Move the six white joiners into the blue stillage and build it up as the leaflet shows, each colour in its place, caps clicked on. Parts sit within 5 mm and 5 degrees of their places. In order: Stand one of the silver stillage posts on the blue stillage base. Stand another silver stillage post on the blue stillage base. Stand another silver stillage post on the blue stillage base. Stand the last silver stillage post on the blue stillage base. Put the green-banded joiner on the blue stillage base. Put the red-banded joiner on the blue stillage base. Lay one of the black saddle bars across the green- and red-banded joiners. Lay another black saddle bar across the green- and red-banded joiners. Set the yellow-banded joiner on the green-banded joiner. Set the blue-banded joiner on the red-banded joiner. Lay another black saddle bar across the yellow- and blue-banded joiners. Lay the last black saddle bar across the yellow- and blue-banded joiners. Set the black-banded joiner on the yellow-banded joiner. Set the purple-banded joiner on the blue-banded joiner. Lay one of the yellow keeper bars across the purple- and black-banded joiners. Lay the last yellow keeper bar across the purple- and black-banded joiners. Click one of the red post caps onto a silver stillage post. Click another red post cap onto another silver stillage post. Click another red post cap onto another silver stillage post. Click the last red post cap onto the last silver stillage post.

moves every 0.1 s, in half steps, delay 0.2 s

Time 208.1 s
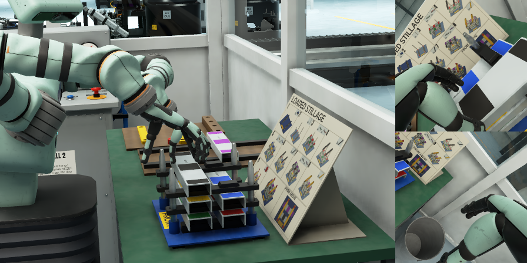C515 R483588550499600501599501516081t513490603i518589604m503590605e389531534 L490611638499600502402499482064t513499604i518422606m503422606e467569708

L517486603e487512595
L516500607e481524599
L516502607e473530598
L516506605e467536594
L516510605502502500500
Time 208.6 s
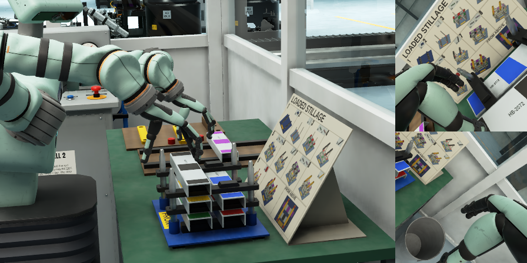C515 R483588551499600501599501516081t513490603i518589604m503590605e389531534 L494607661499600501402499482064t513499604i518423605m503422606e464570728

L516514605
L516518605500500498500
L516522605
L515524603e439540564
L515526603e438538556
